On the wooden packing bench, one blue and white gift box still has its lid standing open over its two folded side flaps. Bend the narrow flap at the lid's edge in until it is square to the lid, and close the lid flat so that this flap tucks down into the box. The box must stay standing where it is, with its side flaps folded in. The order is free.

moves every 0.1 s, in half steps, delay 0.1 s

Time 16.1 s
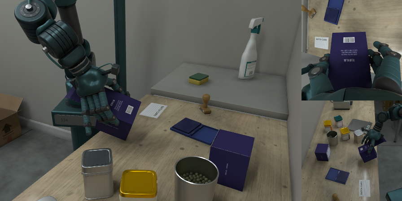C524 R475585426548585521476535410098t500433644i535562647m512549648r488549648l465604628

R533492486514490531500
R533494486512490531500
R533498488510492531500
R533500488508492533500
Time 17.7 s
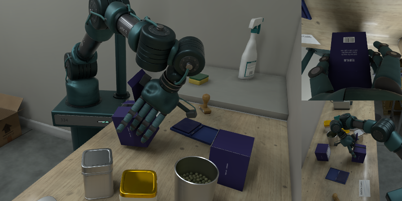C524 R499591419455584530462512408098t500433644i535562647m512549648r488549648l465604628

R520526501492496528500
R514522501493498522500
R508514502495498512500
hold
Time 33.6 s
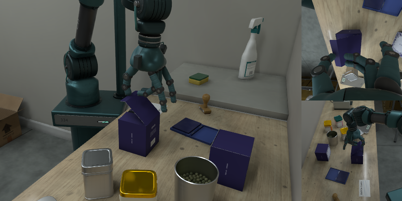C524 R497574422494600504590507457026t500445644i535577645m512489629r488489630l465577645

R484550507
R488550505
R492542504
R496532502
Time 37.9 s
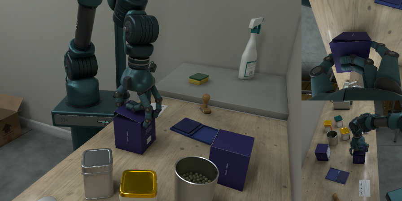C524 R491588425494600504590507457018t500445644i535553647m512482616r488481617l465553647

R508500494
R514500493
R517500491
R516500493
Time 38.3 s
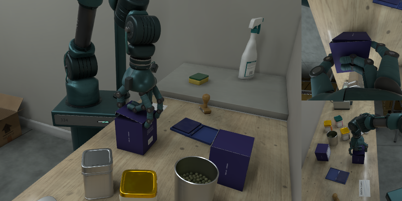C524 R492588424494600504590507457018t500445644i535553647m512482616r488481617l465553647

R512500493
R508500496
hold
hold
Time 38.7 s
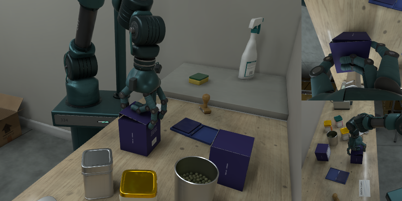C524 R495588423494600504590507457018t500445644i535553647m512482616r488481617l465553647

hold
R500498500
hold
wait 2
Ri500494498r500501498l500493499
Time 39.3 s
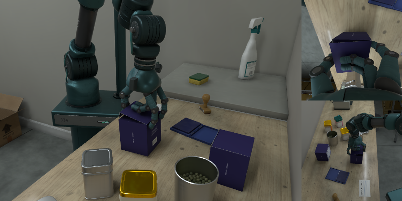C524 R495588423494600504590507457018t500445644i535553647m512482616r488481617l465553647

Rl500491499
Ri500493498r500501499l500490499
Ri500490499l500488499
Ri500489500l500487499
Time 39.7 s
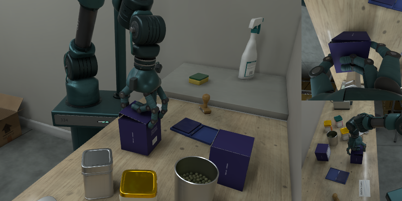C524 R495588423494600504590507457020t500444644i535551646m512482616r488481615l465551646

Ri500488501l500487500
hold
hold
hold
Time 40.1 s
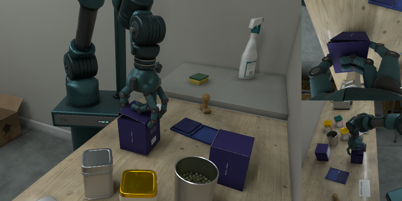C524 R495588423494600504590507457023t500441643i535548646m512482616r488481615l465547646

Ri500503501m500508510r500507510l500504501
Ri500505501m500509510r500509510l500506501
Ri500505501m500508510r500508510l500505502
Rm500506508r500506508
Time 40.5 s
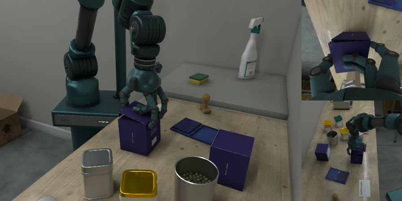C524 R495588423494600504590507457026t500444644i535552647m512488624r488488624l465553647

Ri500497500m500507508r500505507l500497501
Ri500494499m500508508r500506507l500493499
Ri500493499m500509508r500506507l500494499
hold
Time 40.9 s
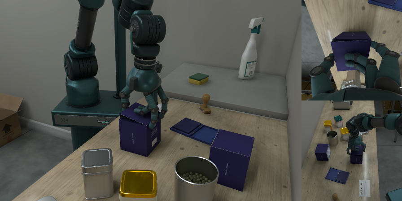C524 R495587423494600504590507457027t500446644i535553647m512491629r488491629l465553647

Ri500495500m500504506r500504506
Ri500492500m500505506r500506507
Ri500489500m500506506r500508507
Ri500487499m500508507r500511508
Ri500485499m500510508r500514509
Rm500512508l500494499
Ri500484500m500515509r500515510l500491499
Ri500483500m500516510r500516510l500490499
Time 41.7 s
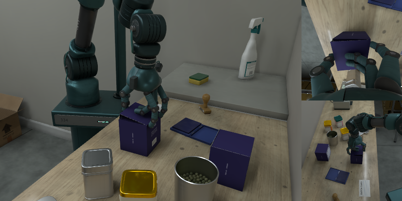C524 R495587423493600503590507457028t500445644i535551646m512492631r488492631l465552647

Ri500482500m500516509l500488499
Ri500482500m500516509l500487499
Rl500486500
hold
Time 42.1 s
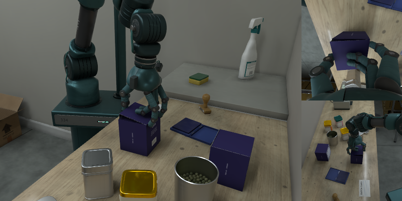C524 R495587423493600503590507457033t500444644i535549647m512496632r488494632l465550646

Ri500501500m500500504r500501505l500500501
Ri500505498m500493501r500496502l500503500
Ri500507498m500491501r500493501l500505501
Rm500491500r500494501l500504500
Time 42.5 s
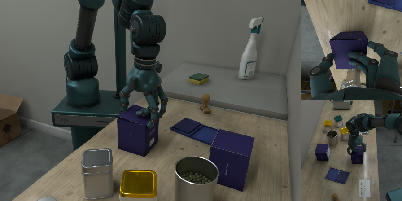C524 R495587423494600503590507457037t500442644i535548647m512498636r488496636l465549647

R500502500i500501500m500496502r500499503l500501500
R500502500500500502500i500498501m500505506r500506506l500498500
Ri500497501m500515509r500515509
Rm500509503r500508503l500498500
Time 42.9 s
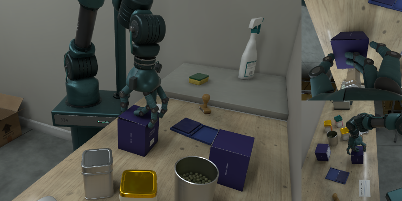C524 R495587423493600503590508457031t500444644i535551646m512492639r488493638l465551647

Rm500508500r500509501l500498500
Ri500507500m500508499r500509500l500507499
Rm500509500r500509501l500507500
Rm500502501r500506502
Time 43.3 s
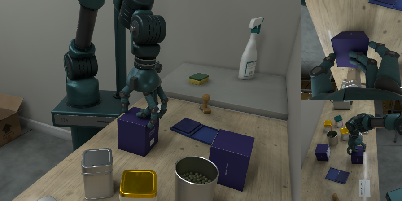C524 R495588423493600503590508457037t500446644i535551647m512501639r488501639l465551647

Rm500497501r500501503
Rm500492500r500492501
Rm500491500r500491500
hold
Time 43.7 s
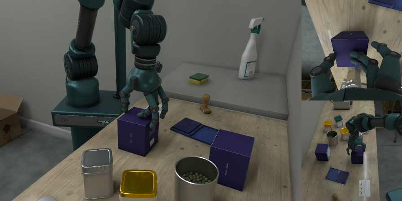C524 R495587423493600503590508457037t500446644i535557647m512501640r488502640l465557647

Rm500501500r500501500
Rm500506501r500505501
Rm500507501r500508501
Rr500507502
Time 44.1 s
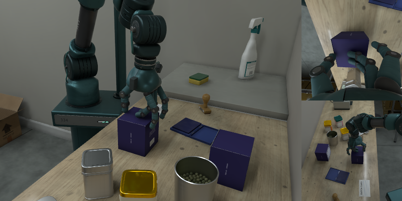C524 R495588423493600503590508457033t500446644i535557647m512497640r488497640l465557647

Rm500504502
Rm500503503r500504503
Rm500502503r500502504
R500490500t500501500m500501502r500501502
R500468500t500499500m500500499r500500499
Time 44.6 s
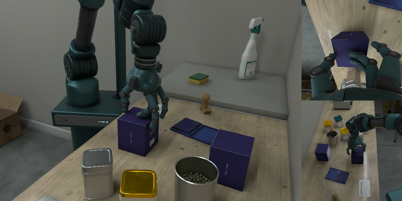C524 R495587423493600503590508457036t500447644i535557647m512500640r488501640l465557647

R500438500t500499500i500501500m500503499r500503499l500501500
R500414500t500497500i500504500m500515503r500515503l500505500
R500404500t500495500i500508500m500524505r500524505l500508500
R500402500500500498500t500492500i500510500m500529505r500529505l500511500
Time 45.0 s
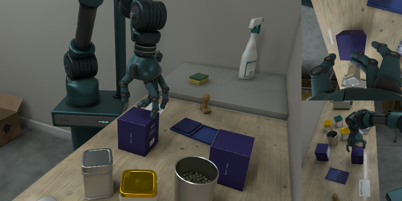C524 R495576423493600503590508457041t500446645i535558647m512505641r488505641l465558647

R500410500t500490500i500511500m500529503r500524504l500511500
R500422500500500498500t500488500i500507501m500526502r500526502l500509500
R502450500t500488500i500506500m500526500r500527500
R500476500t500490500m500522500r500527499
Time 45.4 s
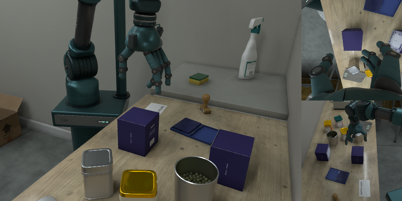C524 R495558423494600503590506457082t500437645i535571647m512539647r488537647l465572647

Rt500491500m500524500r500524499
Rr500520499
R500500500t500495500
Rm500506500r500505500
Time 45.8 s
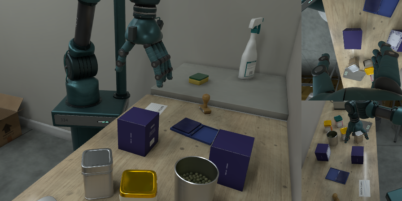C524 R495555423494600503590506457126t500426645i535574647m512569647r488572647l465574647

Rm500504499
hold
hold
Rm500501500
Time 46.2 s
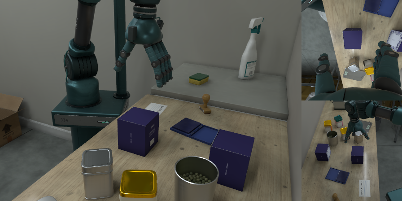C524 R495555423494600503590506457126t500423645i535574647m512573647r488574647l465574647

hold
hold
hold
hold
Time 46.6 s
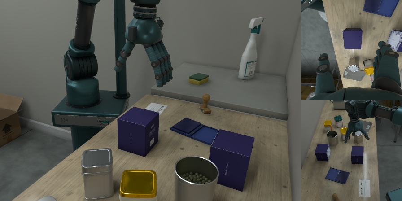C524 R495555423494600503590506457126t500423645i535574647m512574646r488574647l465574647

hold
hold
hold
hold
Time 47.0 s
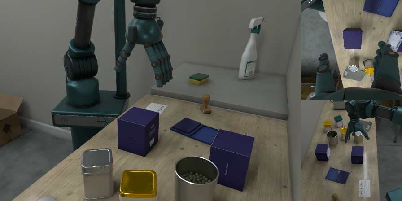C524 R495555423494600503590506457126t500423645i535574647m512574646r488574647l465574647

done
